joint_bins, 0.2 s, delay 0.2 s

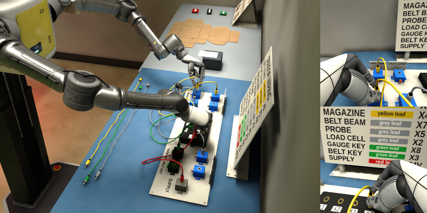R joints 72 29 -82 51 -113 25 -108, 821 -12 86, 11 52 -85, 98 -18 1, 1, tips 17 39 135, 17 63 136, 7 48 71, -11 45 64. L joints 45 61 -68 92 29 -30 101, 745 307 86, 19 -48 -85, -94 -34 -2, 1, tips 16 -37 135, 17 -62 137, 7 -48 72, -11 -45 63. Torso joints 820. Base. Camera 908 -1108 926, -20 80 -57, 97 24 1

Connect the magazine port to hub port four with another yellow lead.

127 126 128 124 130 126 125 1 128 128 128 128 128 128 128 128 128 128 128 128 126 126 129 126 126 129 128 0 128 128 128 129 129 127 128 128 128 128 128 129 128 128 128 128
